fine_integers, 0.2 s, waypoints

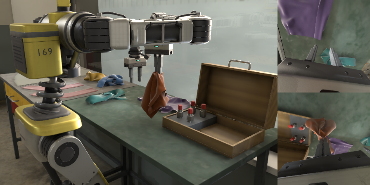R 411 -73 978, -1 0 -100, -40 91 0, 2. L 489 191 878, 0 0 -100, -100 7 0, 40. Base. Camera -343 -896 1207, 59 76 -28, 78 -62 -1
41118,-7305,97826,6479,-30686,14,217,48939,19086,87835,21426,-22963,18,4018,0,0,0

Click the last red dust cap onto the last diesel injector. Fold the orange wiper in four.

40680,-6838,97926,6211,-30741,14,0,48933,19087,87836,21427,-22963,18,4018,-11,-1,1
